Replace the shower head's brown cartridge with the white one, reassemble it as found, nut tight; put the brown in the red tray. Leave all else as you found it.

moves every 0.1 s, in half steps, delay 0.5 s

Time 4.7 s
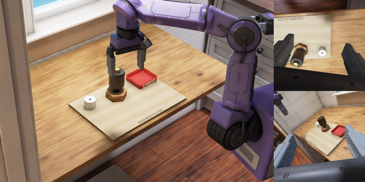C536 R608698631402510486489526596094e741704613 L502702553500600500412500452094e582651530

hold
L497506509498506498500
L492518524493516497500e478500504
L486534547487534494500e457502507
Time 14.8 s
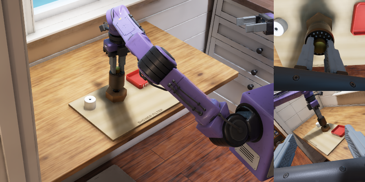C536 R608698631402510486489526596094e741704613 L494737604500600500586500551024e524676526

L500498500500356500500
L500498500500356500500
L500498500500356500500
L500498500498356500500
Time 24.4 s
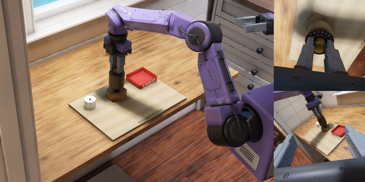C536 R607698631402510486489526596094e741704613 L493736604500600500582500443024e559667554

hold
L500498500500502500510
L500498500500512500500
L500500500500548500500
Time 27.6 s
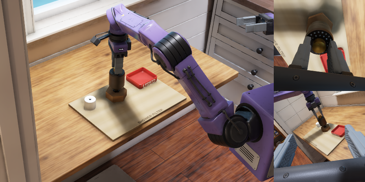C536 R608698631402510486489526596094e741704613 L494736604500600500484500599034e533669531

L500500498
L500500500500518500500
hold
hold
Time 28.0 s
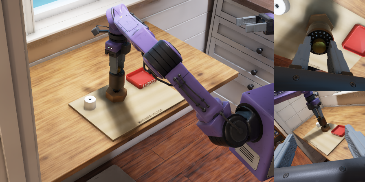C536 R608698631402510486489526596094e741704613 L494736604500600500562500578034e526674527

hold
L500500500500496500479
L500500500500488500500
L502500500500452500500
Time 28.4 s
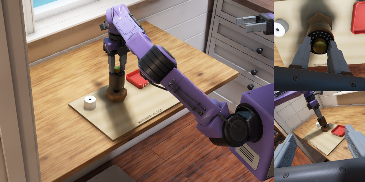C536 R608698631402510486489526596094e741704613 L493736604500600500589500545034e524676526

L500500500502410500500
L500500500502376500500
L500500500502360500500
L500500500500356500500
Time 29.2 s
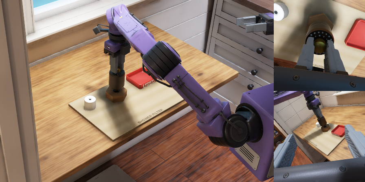C536 R608698631402510486489526596094e741704613 L493736604500600500548500588023e528672528

L500498500500354500500
L500498500500356500500
L500498500500356500500
L500498500500356502500
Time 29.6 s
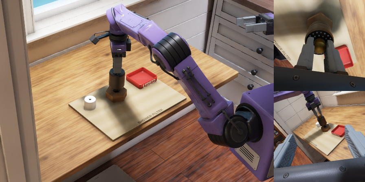C536 R607698631402510486489526596094e741704613 L494736604500600500477500597023e533669531

L500498500500356502500
L500498500500356500500
L498498500500356500500
L498498500500354500500
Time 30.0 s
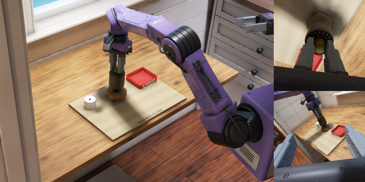C536 R607698632402510486489526596094e741704613 L494736604500600500412500548023e540665536

L500498500500354500500
L500498500500354500500
L500498500500356500500
L500498500500356500500
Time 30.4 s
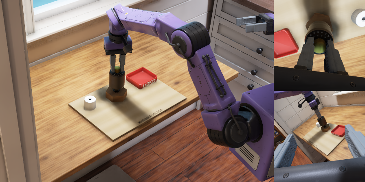C536 R608698632402510486489526596094e741704613 L494736604500600500406500467023e547664541

L500498500500356500500
L500498500500356500500
L500498500500356500500
L500498500500356500500
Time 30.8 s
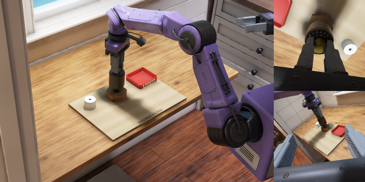C536 R607698632402510486489526596094e741704613 L494736604500600500471500404023e554665548

L500498500500354500500
L500498500500354500500e523516527
L500498500500362500500
L500498500500402500500
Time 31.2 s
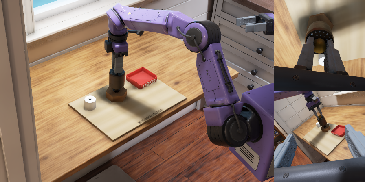C536 R607698632402510486489526596094e741704613 L494736604500600500542500409023e557666551

hold
L500498500500482500500
hold
hold
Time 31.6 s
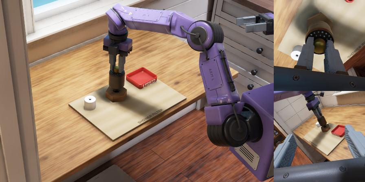C536 R607698631402510486489526596094e741704613 L494736604500600500596500471023e560668555

hold
L500498500500504500511
L500498500500512500500
L500500498500546500500
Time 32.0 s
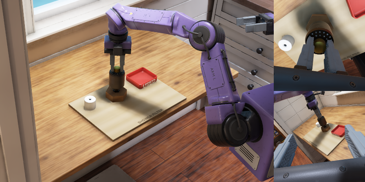C536 R607698631402510486489526596094e741704613 L493736604500600500600500504023e562669557

L500500498500586500500
L500500498500618500500
L500500500500634500500
L500500500500638500500e487490482
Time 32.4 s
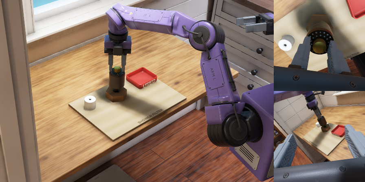C536 R608698631402510486489526596094e741704613 L493736604500600500600500503034e562669557

L500500500500640500500
L500500500500638500500
L500500500500638500500
L500500500500638500500
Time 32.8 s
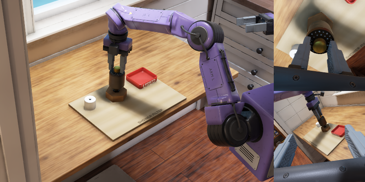C536 R608698632402510486489526596094e741704613 L493736604500600500590500457034e560668555

L500500498500640500500
L500500500500640500500
L500500500500640500500
L502500500500638500500
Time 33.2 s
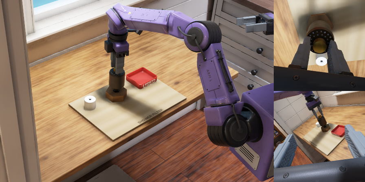C536 R608698632402510486489526596094e741704613 L493736604500600500531500405034e558666552

L500498500500638500500
L500498500500638500500e471498472
L500500500500638500500
L500500500500638500500
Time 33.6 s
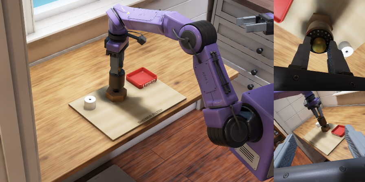C536 R608698631402510486489526596094e741704613 L493736604500600500453500412034e553665547

L500500500500638500500
L500500498500640502500
L500500500500640502500
L500500500500638502500
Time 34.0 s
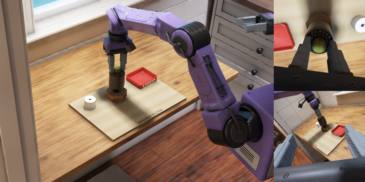C536 R608698631402510486489526596094e741704613 L493736604500600500404500472034e548664542

L500500500500638500500
L500500500500638500500
L500500500500638500500
L500500500500638500500
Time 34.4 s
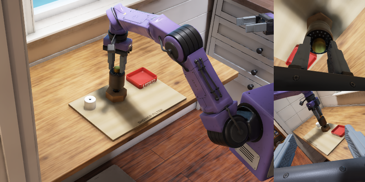C536 R608698631402510486489526596094e741704613 L493736604500600500413500550034e542665537

L500500500500638500500
L500500500500638500500
L500500500500638500500
L500500500500638500500
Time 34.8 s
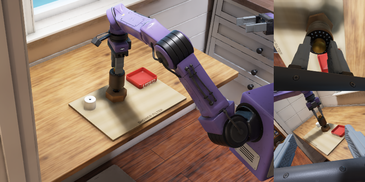C536 R608698632402510486489526596094e741704613 L493736604500600500475500597034e535667532

L500500500500632500500
L500500500500594500500
L500500500500552500500
hold
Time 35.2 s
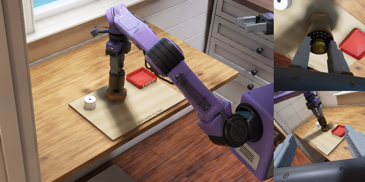C536 R608698632402510486489526596094e741703613 L494736604500600500552500585034e528672528

hold
hold
L500500498500496500478
L500500498500488500500
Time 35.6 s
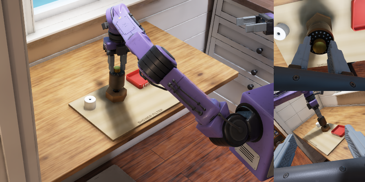C536 R607698631402510486489526596094e741703613 L493736604500600500594500533034e523676526

L500500500500452500500
L500500500500410500500
L500500500500376500500
L500500500500362500500
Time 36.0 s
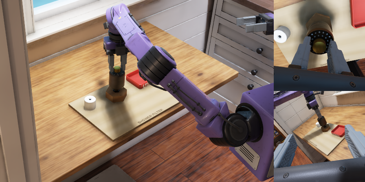C536 R608698631402510486489526596094e741703613 L493736604500600500596500529034e523677526

L500500500500358500500
L500500500500358500500
L500500500500356500500
L500500500500356500500
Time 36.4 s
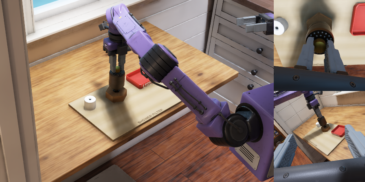C536 R608698631402510486489526596094e741703613 L493736604500600500582500557024e524675526

L500500500500356500500
L500500500500358502500
L500500500500358502500
L500500500500358500500
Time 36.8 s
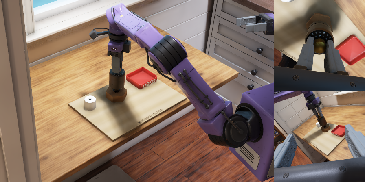C536 R608698631402510486489526596094e741703613 L493736604500600500515500599024e531670530

L500500500500356500500
L498500500500356500500
L500500500500356500500
L500500500500358500500
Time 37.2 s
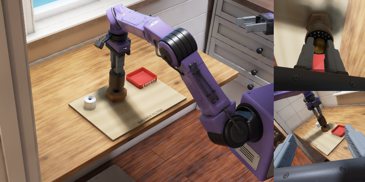C536 R608698631402510486489526596094e741703613 L494736604500600500437500578024e537666534

L500500500500358500500
L500500500500356500500
L500500500500356500500
L498500500500356500500
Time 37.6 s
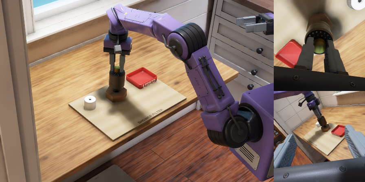C536 R608698631402510486489526596094e741703613 L494736604500600500400500506024e544664539

L498500500500358500500
L498500500500358500500
L500500500500356500500
L500500500500356500500
